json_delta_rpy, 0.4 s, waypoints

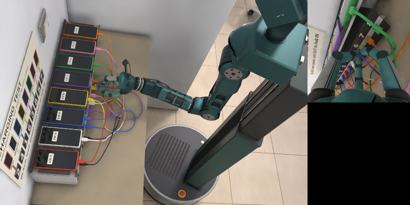R 536 126 85, 86 36 -37, -34 -14 -93, 4, tips 0 -3 147, 12 7 151, -12 7 151. Base. Camera 205 733 1228, 7 -49 -87, -89 -41 17

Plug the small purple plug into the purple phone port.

{"arm": {"position": {"x": -5.4, "y": 2.9, "z": 17.8}, "rotation": {"roll": 0.1, "pitch": 2.7, "yaw": 0.0}, "grip": 0.00, "thumb": {"thumb_x": 0.0, "thumb_y": 0.3, "thumb_z": -0.8}, "index": {"index_x": -12.8, "index_y": -7.3, "index_z": -7.7}, "middle": {"middle_x": 13.9, "middle_y": -8.0, "middle_z": -8.0}}, "base": {"forward": -0.1, "left": 0.0, "turn_left": 0.0}}
